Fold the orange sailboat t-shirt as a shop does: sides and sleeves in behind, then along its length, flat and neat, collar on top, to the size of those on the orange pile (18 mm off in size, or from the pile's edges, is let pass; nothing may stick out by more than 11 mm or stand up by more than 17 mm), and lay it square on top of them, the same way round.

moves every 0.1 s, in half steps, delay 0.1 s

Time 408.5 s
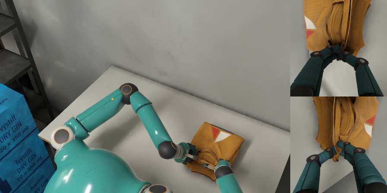C544 R569813453514576563530436570000t500490645i512502647m488504647e557743346 L537813471548576544462563432000t500505644i512496646m488495647e470747506

R497514498499500502500t500528483 L498514499
R497516498498500503500 L498514499497500500500
R500518497 L500514500
R501518498496500502500 L500514500498500503500
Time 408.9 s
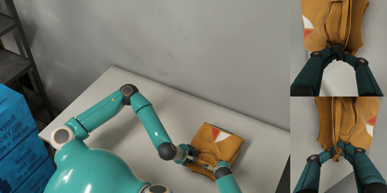C544 R569814452514576563530436571000t500491644i512503647m488504647e558743346 L536814471547576544462563432000t500505644i512496646m488494647e470748506

hold
R500514500
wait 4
R500514500t500526484i500476486m500478487 L503512500t500475484i500520489m500523488
R500516497498500503500t500514492i500490493m500490493 L501514498496502502500t500488492i500508494m500511493
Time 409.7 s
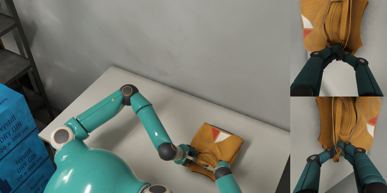C544 R568814452514577562530437571000t500491644i512503647m488504647e558743346 L536815471547577544462562432000t500505644i512496646m488494647e470749506

R500518497497500505500t500494499i500511499m500510499 Lt500509500i500489500m500491499
R500518497494500505500t500482501i500521500m500520500 L501514498495500504500t500522502i500479501m500481500
R498514496t500478503i500522501m500520501 L501512498495500504500t500525502i500479501m500481500
R498510496495500504500t500474505m500518500 L500508497495500504500t500526503i500483501m500483501
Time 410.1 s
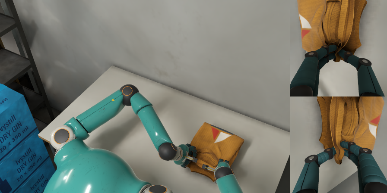C544 R568816452513578561531438572009t500491640i512516646m488517646e558744347 L536816470546578542461561431010t500510642i512483646m488482646e470749506

R496508492495500504500t500474505i500507500m500507500 L497504493495500504500t500526504i500494500m500493500
R495506489495500504500t500472506i500501500m500501500 L494504491495500504500t500526505i500499500m500499500
R494504488494500505500t500471506 L495504489495502504500t500526505m500502500
R494504488492500504500t500470506m500498500 L494502488495502504500t500526505i500501500
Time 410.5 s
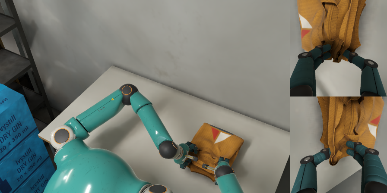C544 R568814451511580559532441574028t500481641i512526647m488527646e558743346 L536814469545580540460558429031t500521642i512473647m488473646e470749507

R495504487492500504500t500470505 L494502488494500505500t500526505
R495506487t500471505 L494504488494500505500t500508504i500502500m500501500
R496504492498500503500t500477503 L495504489t500496501i500505499m500504499
R498496496498500503500t500509500 L496504492t500489498i500509498m500508498
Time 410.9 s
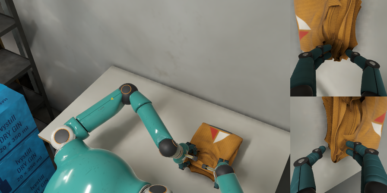C544 R567815449510582556533444576055t500454647i512526647m488526646e557743346 L535813467543582537458555427034t500525644i512474646m488474646e469748507

Rt500519499 L498502496499500502500t500490498i500509498m500509498
Rt500519498 Lt500495499i500505499m500505499
Lt500500501i500501501m500501501
R500500500 Lt500503502i500499501
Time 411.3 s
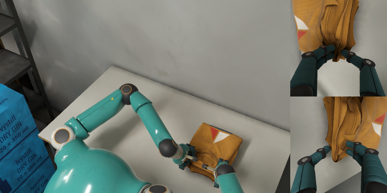C544 R566814448509583555534445576039t500470646i512526647m488526646e557743345 L534814467542583536458554427016t500515643i512483645m488482645e469748507

hold
hold
R497500498 L498502496
R496500495500502500500 L495502494
R493496493500504500500 L491498491498500499500t500503502i500499501
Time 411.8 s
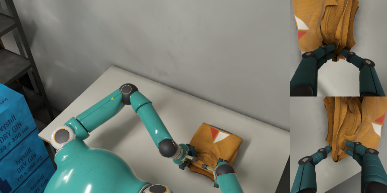C544 R566814448509583555535445576037t500472645i512526647m488526646e556742345 L534814466542583536458554427018t500516643i512482646m488481646e470748506

R490494493499504502500 L491496491m500499501
R493490495496502502500 L493492495497500500500t500508502i500495501m500496501
R498486499495502504500 L497488498496500502500t500509500i500493500m500493500
R500482503495502504500 L499480502492500504500t500507500m500494500
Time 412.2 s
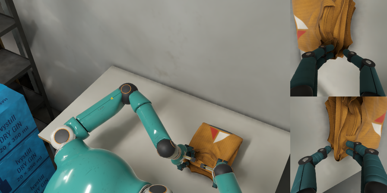C544 R564812447509584553537448577037t500472645i512526647m488526646e555742344 L532812465542584535458552426028t500523646i512478647m488478646e469747507

R502476504492500504500 L502474504492500504500t500504500
R504472505491500506500 L504472508491500506500
R503470507491500506500 L505472506491500506500
R506476509490500507500 L506474509489500505500
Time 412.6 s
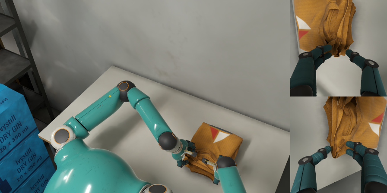C544 R565806448506587548539454579037t500472645i512526647m488526646e557743346 L533806466539588529456545423036t500527645i512474646m488474646e467746509

R506480512487502508500 L506476512487500505500
R507482515486504510500 L507482515485500507500
R506482519486504512500 L509484519484500506500
R505486523485502514500 L509488521484502506500
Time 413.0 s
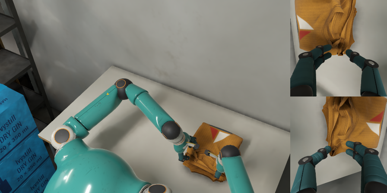C544 R566802451499592539544465583037t500472645i512526647m488526646e564746353 L535802468535592519454535418036t500527645i512474646m488474646e464746513

R507488525486502512500 L511488523484502506500
R507490522490502510500 L511492520487500505500
R504494515494502505500 L505496513492500504500
R503498507496502502500 L503498507
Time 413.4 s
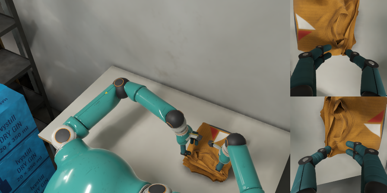C544 R567800455493594532548475584037t500472645i512526647m488526646e570750362 L536800472531594510452524416036t500527645i512474646m488474646e462748516

hold
hold
R502502501502498501500 L504500501500500497500
R503504502504498501500 L509502501499502494500
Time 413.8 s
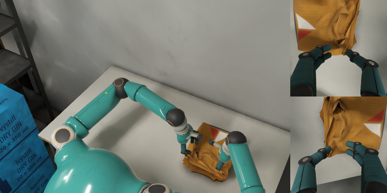C544 R567800455492595531548476584037t500472645i512526647m488526646e570750363 L537800472531594510452525416036t500527645i512474646m488474646e462748516

R505504503508498503500 L515504503500502493500
R505506506508498506500 L519506504499502492500
R507508507510498507500 L522508503500502490500
R508510506510496507500 L524508505501504488500
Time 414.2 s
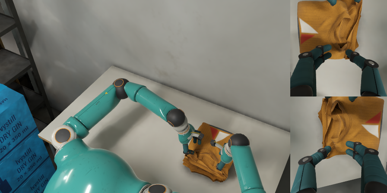C544 R568801457488592537547472584037t500472645i512526647m488526646e569750361 L541801473538592508453527416036t500527645i512474646m488474646e462750517

R508510506511496508500 L523508502500504486500
R507510507513496506500 L520510502500504486500
R507510505513496506500 L519512504499504487500
R505512503511496505500 L518514503499502487500
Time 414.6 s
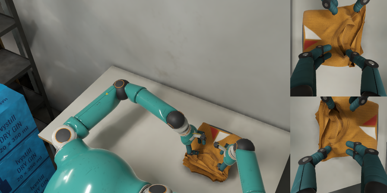C544 R570803458482588544546468583037t500472645i512526647m488526646e568749359 L546803474547588507453532418036t500527645i512474646m488474646e461753519

R505512503509498504500 L517514500501502488500
R503514502508500503500 L514516500503502492500
R502516501506500502500 L514518500503502495500
R502516501506498499500 L514518500502502494500
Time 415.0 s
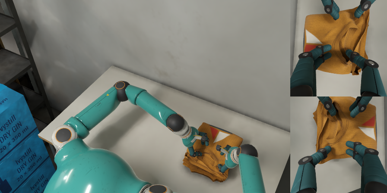C544 R570806459480585549546464581037t500472645i512526647m488526646e567749357 L549806474552585508454536419036t500527645i512474646m488474646e462755519

R502516501506498499500 L510518500502502494500
R502516501504498501500 L506518499
R500516497504500501500 L502518494501500498500
R496516495 L499518492501500498500
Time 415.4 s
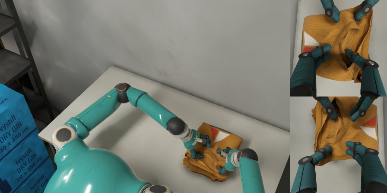C544 R571809459479583552545461580037t500472645i512526647m488526646e567749356 L551810474555583508455538420036t500527645i512474646m488474646e463758519

R496510492500500500500 L494512488
R494506491 L491504489
R494504488 L490502486
R494502488 L490502483
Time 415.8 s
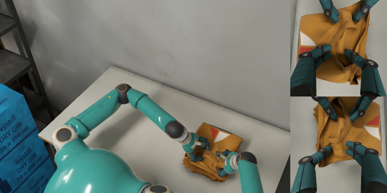C544 R570811457480583552545460580035t500474645i512526647m488526646e566748355 L550811471556583509455539420034t500525645i512474646m488474646e463759518

R492502487 L491500481t500503500
R492502487 L490500483t500504501
R494500488 L490500483
R494500488t500498501 L489500485t500503501
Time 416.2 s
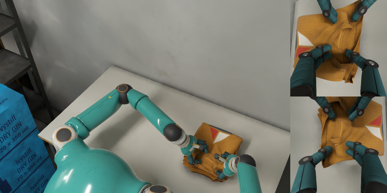C544 R568811454480583552545461580035t500474645i512526647m488526646e564746353 L547812468556583509455539420035t500526645i512474646m488474646e464758517

R494500488 L490500486
R494500488 L492500484t500503501
R495500489 L492500484
R494502491e496502492 L492500487
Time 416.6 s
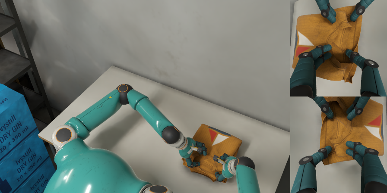C544 R567811452480583552545460580036t500473646i512526647m488526646e562745351 L546811465556583509455539420036t500527646i512474646m488474646e464758517

R496502492t500498500 L494500491
R498500496 L495500494
Rt500499500 Lt500503500
Rt500501500
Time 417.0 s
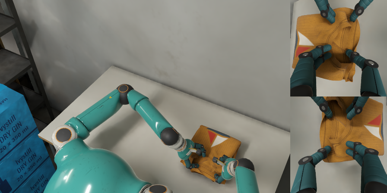C544 R566811451479583552545461580037t500472646i512526647m488526646e561745350 L544811463555583509455539420037t500528645i512474646m488474646e465758516

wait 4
Lt500501500
hold
L500502500
Lt500501501
R499502502 L501504498
R500504503 L503506500
R500506503
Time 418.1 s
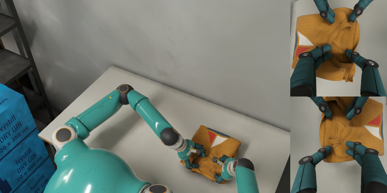C544 R566812451479583552545461580036t500473646i512526647m488526646e562745350 L544812463556583508454539420035t500527646i512474646m488474646e465758516

R502504504
R502504504 L500504503
R504502505 L502502504
R504502508 L504502505
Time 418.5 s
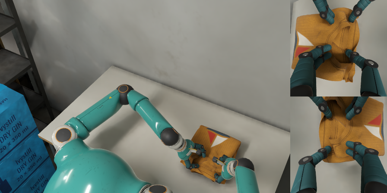C544 R566812451479583552545461580036t500473646i512526647m488526646e562746350 L544812463556583508454539420035t500526646i512474646m488474646e465758516

R507502510 L504502508t500503500
R507502510 L505502511
R507500510 L506502512
R509500511 L506502512
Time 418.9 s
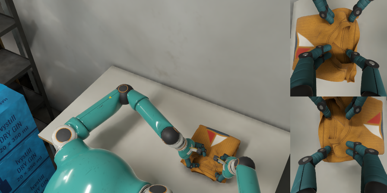C544 R567812453479583552545461580037t500472646i512526647m488526646e563746352 L545811464555583508454539420037t500528645i512474646m488474646e464758517

R510500514t500502499 L507500515
R510500514 L508500516
R511498515 L510500517t500500501
R511498515 L510500517
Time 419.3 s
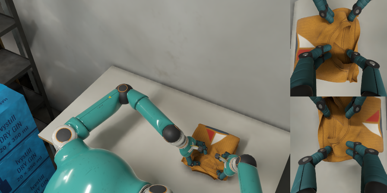C544 R569812455479583552545461580036t500473645i512526647m488526646e565747354 L547811467555583508454539420038t500529645i512474646m488474646e464758517

R511500515t500501500 L510498517t500499500
R510500514 L508498516t500498500
R507498510 L506498512
R504500505 L503498507
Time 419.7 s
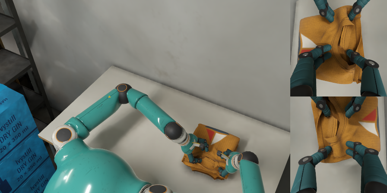C544 R572811459479583552545461580035t500474645i512526647m488526646e567749357 L549811471555583508454539420037t500528646i512474646m488474646e463758518

R503500502 Lt500499499
Rt500500501
R500500500t500499501
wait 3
L501498498
Rt500499500 L500494497
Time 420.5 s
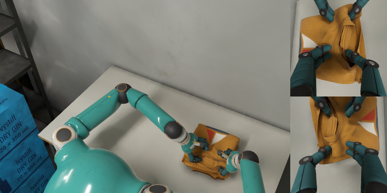C544 R572811459479583552545461580036t500473646i512526647m488526646e567749357 L549811471555583509455539420036t500527645i512474646m488474646e463758518

L497488498502498501500
R500500500499500502500 L497486498500498503500
L495486497499500504500
L495486497501498506500
